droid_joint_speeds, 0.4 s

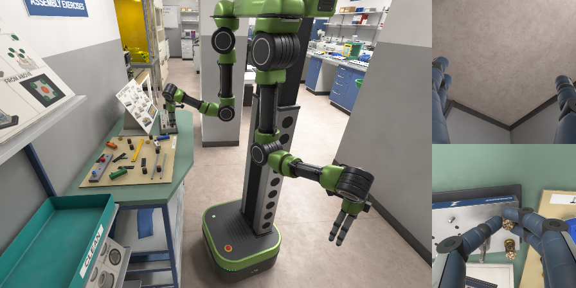R joints 25 -10 124 -35 -97 -119, 347 -411 64, 1 4 -100, 10 99 4, 2, tips 0 -10 143, 12 6 144, -12 13 146. L joints 100 0 110 -44 -108 -94, -59 576 50, -4 6 -100, -95 -33 2, 126, tips 0 75 145, 12 -74 147, -12 -74 147. Torso joints 673. Base. Camera 532 863 649, -31 -80 -51, -94 35 2

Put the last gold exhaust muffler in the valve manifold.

[0.00, 0.00, 0.00, 0.00, 0.00, 0.00, 0.82, 0.000, -0.015, 0.005, 0.000, 0.017, 0.003, 0.000, 0.015, 0.003, 0.00, 0.00, 0.01, 0.00, 0.00, 0.00, 0.00, 0.000, 0.000, 0.000, 0.000, 0.000, 0.000, 0.000, 0.000, 0.000, 0.000, 0.000, 0.000, 0.000]
